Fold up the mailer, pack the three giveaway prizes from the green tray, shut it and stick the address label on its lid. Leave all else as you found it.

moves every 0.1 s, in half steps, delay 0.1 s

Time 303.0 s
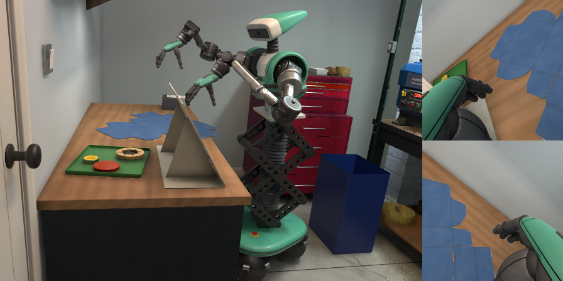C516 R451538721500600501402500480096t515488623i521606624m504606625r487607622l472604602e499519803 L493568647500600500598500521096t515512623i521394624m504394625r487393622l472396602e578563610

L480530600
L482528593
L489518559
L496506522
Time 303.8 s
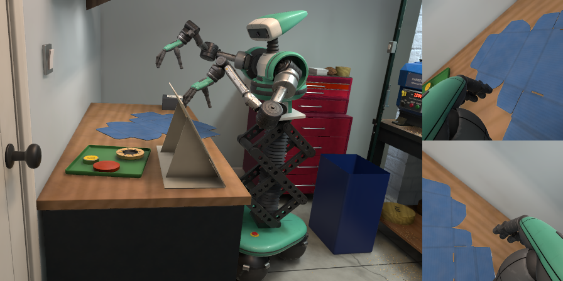C516 R451538721500600501402500480096t515488623i521606624m504606625r487607622l472604602e499519803 L490574665500600500598500520096t515512623i521394624m504394625r487393622l472396602e566569618

hold
L499500499
Le502492493
L500500497
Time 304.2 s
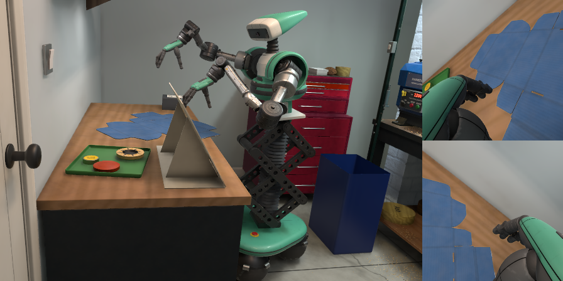C516 R451538721500600501402500480096t515488623i521606624m504606625r487607622l472604602e499519803 L490574665500600500598500520096t515512623i521394624m504394625r487393622l472396602e566568618

hold
L500500500
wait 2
R500502497499500499500
R500504492494500497500
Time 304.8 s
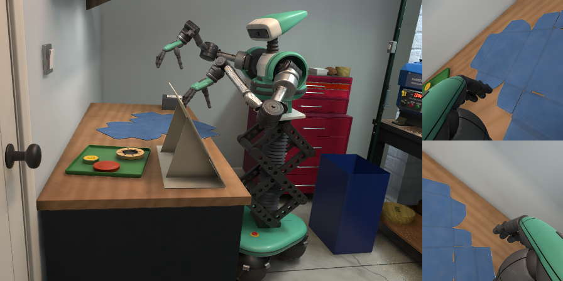C516 R451538721500600500402500480096t515488623i521606624m504606625r487607622l472604602e499519803 L490574664500600500598500520096t515512623i521394624m504394625r487393622l472396602e566568617

R501510480486500494500
R501514469481502491500
R502518460474504486500
R502520452467506482500e497522497
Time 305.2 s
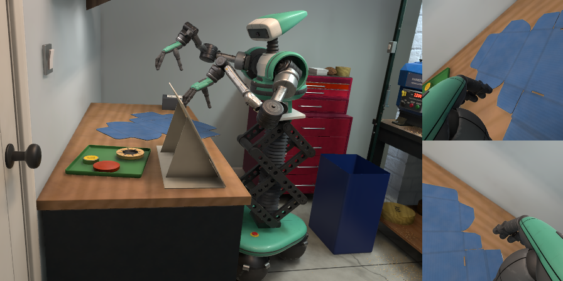C516 R451541714508598484402505481096t515488623i521606624m504606625r487607622l472604602e499523801 L490574664500600500598500520096t515512623i521394624m504394625r487393622l472396602e566568617

R502522443459506476500e497526497
R501520436452510471500e496532493
R500518429445514466500e497540494
R499516428439518461500e498546491
